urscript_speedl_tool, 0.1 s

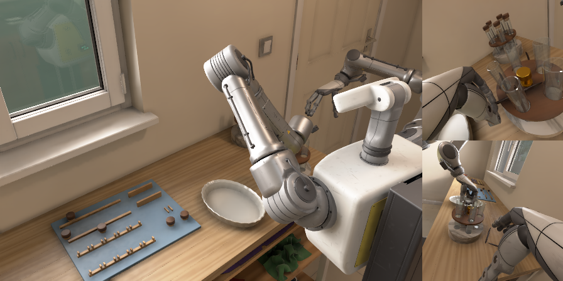R 460 774 1409, -12 93 -35, -97 -18 -16, 104, tips 9 -10 133, 25 112 135, 6 113 135, -11 113 131. L 241 844 1177, 9 99 7, 61 0 -79, 0, tips 18 -42 122, 20 -59 124, 7 -48 70, -11 -45 62. Base. Camera 1799, 0 54 84, 100 1 0

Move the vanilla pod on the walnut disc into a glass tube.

speedl(in_tool([0.000, 0.000, 0.000, 0.00, 0.00, 0.00]), a=5) # right
rq_move(0) # right
set_thumb([0.000, 0.000, 0.000]) # right
set_index([0.000, 0.000, 0.000]) # right
set_middle([0.000, 0.000, 0.000]) # right
set_ring([0.000, 0.000, 0.000]) # right
speedl(in_tool([-0.040, -0.003, -0.034, 0.00, 0.00, 0.00]), a=5) # left
rq_move(254) # left
set_thumb([0.000, 0.000, 0.000]) # left
set_index([0.000, 0.000, 0.000]) # left
set_middle([0.000, 0.000, 0.000]) # left
set_ring([0.000, 0.000, 0.000]) # left
set_base([0.000, 0.000, 0.00])
